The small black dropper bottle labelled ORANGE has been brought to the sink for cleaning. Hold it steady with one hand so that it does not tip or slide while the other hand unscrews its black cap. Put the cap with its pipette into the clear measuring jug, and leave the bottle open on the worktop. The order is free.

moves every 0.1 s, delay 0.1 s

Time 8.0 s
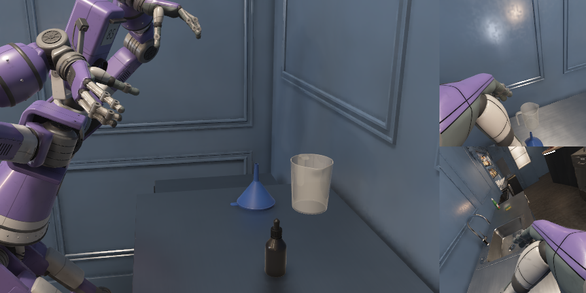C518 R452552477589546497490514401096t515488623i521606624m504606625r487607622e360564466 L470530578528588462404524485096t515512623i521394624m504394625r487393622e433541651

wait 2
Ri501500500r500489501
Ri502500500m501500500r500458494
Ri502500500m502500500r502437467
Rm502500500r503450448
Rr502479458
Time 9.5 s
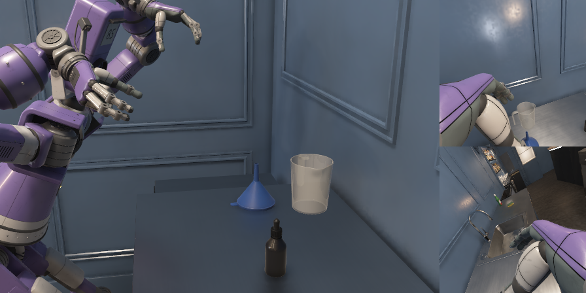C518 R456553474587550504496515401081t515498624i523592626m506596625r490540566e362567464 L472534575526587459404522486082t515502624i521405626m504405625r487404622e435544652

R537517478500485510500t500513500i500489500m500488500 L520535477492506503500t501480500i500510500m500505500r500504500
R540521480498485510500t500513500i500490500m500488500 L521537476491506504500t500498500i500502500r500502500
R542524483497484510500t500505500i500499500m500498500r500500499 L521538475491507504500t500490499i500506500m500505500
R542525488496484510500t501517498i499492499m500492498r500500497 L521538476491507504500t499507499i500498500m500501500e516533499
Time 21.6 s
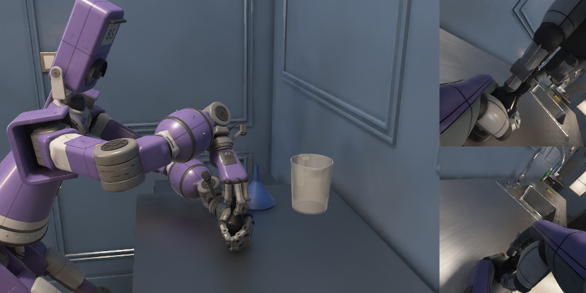C518 R508624505500600500537500407030t515524624i524568625m506569626r490540566e447586475 L505641494474523406404501527000t517458620i519447622m505457620r488451620e446623601

Rt500503500i500495500m500495500
Rt500503500i500495500m500500499
Rt499503500i500499500
Rt499504500 Lt499479491m501502499r500504498
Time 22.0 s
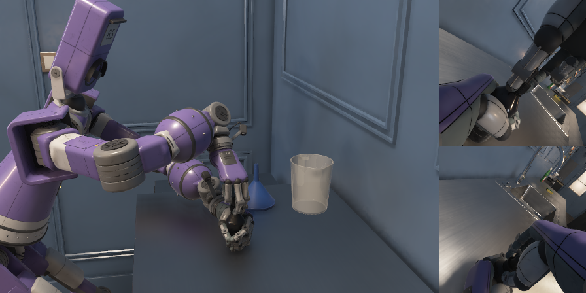C518 R508624505500600500537500407022t516527624i524564626m506566626r490540566e447586475 L505640494474523406404501527000t517458620i519447622m504457620r488451620e446623601

Rt500504500
Rt500504500
Rt501500500i499498499 Lm499501499
Rt500504499i499495499m500498500r500500499 Lt498478490i501512495
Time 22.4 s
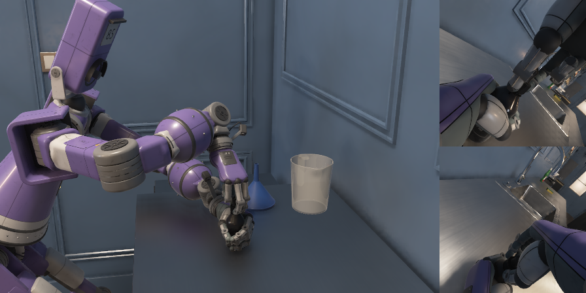C518 R508624505500600500537500407020t515531624i524564626m506567625r490540566e447586475 L505640494474523406404501527000t517459620i519447622m506457620r488451620e446623601

Rr500500497 Li500514494
hold
Rm500498499r500500497 Lt498479491i499512495m501501499
Rt500505499r500500497 Li502514494m501502499
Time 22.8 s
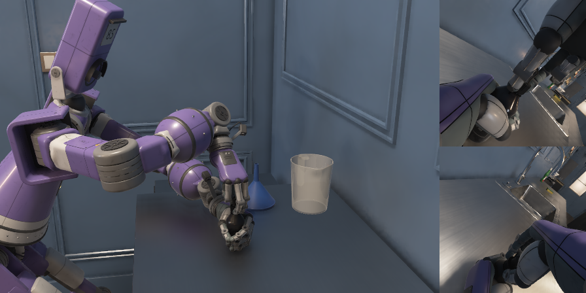C518 R508624505500600500537500407019t515531624i524563626m506566625r490540564e447586475 L505640494474523406404501527000t516458620i518447622m504457620r488451620e446623601

hold
Rr500501497 Li500513495
Rt501508498i499495498m500497499 Li498510496m500503498
Rt501517494i498490497m500492497
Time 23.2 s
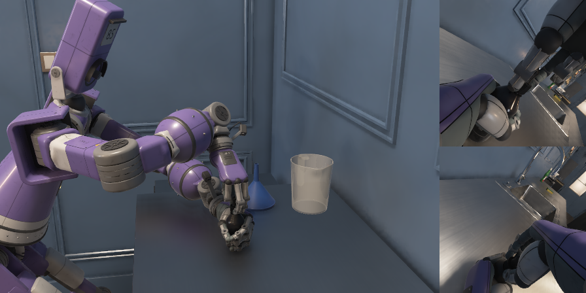C518 R508624505500600500537500407018t515531624i524563626m506566625r490541560e447586475 L505641494474523406404501527000t517459620i522448622m505457620r488451620e446623601

Rt503526489i498485495m499487495r500501499 Lt497479491i499512495
Rt503529487i497483494m499486494r500501498 Lm499500500r501504498
Rt503529487i497483494m499485494
Rt503529487r500501498
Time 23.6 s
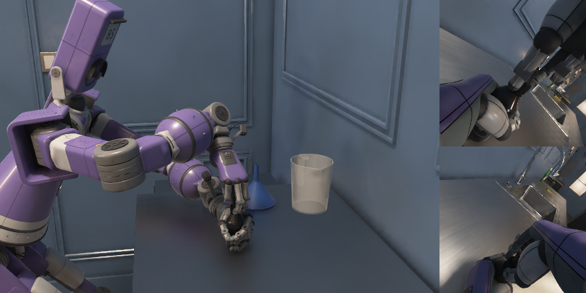C518 R508624505500600500537500407015t516534623i524562625m506565625r490542558e447586475 L505641494474523406404501527000t517459620i520447622m506458620r488451620e446623601

Rt503532485i497481493m500483493 Li500513495m500502499r501503499
Rt503534483i497480492m500482492
hold
R500500499500497500500
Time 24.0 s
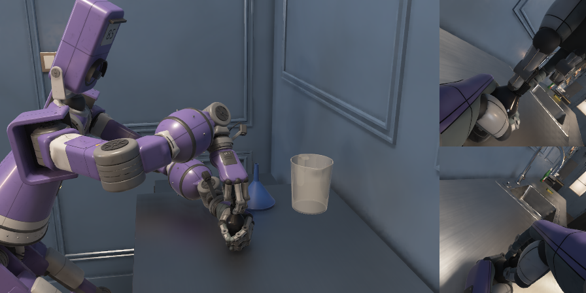C518 R508624505500600500537500407015t515534624i524561625m506565625r490543556e447586475 L505640494474523406404501527000t516459620i519447622m505458620r488451619e446623601

R500501499500477500500e484495485 Lt497480491m500503498
R500502499501456501500 Lm500502499r500503498
R499502499501445501500 Lm499500500
R499502499500442500500
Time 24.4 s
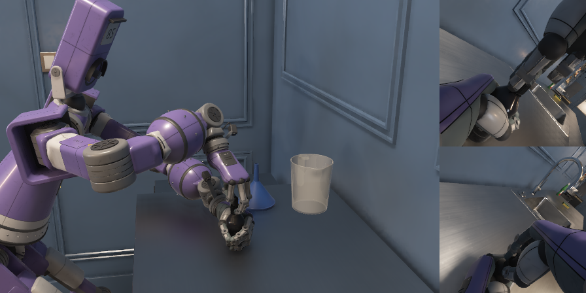C518 R508624505500600500564500423013t520534623i525560625m505564624r490543556e441585470 L505640494474523406404501527000t516459620i519447622m505458620r488452619e445623600

R499502500500440500500t494533483m500487494 Lt496480492i501514494m500502499
R500502501501441500500
R500501500501443500500t488529485i495479491
R500501500501446500500t485526487i495478491m502488494
